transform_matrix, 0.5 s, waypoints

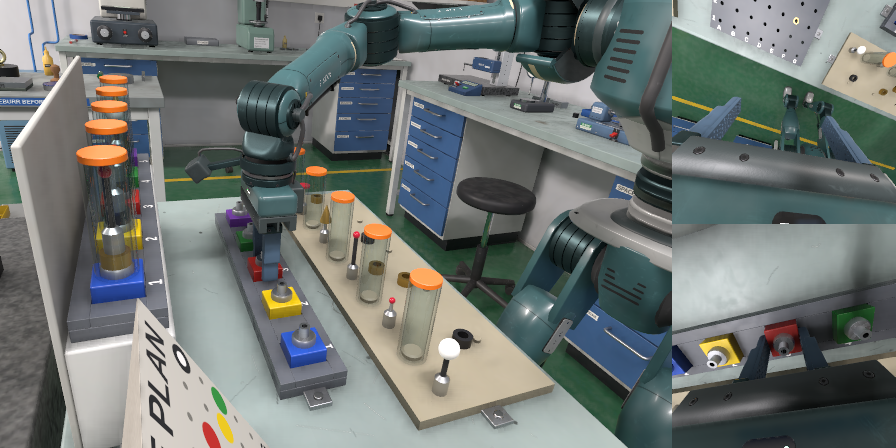R 568 -214 886, 1 0 -100, -16 -99 0, 39. L 370 251 1159, 0 0 -100, 0 -100 0, 110. Base. Camera 794 304 1213, -49 -76 -42, -86 51 8
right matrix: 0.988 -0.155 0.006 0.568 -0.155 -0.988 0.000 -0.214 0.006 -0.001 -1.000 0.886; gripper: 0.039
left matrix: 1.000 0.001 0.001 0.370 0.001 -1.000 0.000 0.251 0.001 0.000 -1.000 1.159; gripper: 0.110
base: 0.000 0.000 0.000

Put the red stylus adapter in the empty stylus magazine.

right matrix: 0.988 -0.155 0.006 0.568 -0.155 -0.988 0.000 -0.214 0.006 -0.001 -1.000 0.885; gripper: 0.052
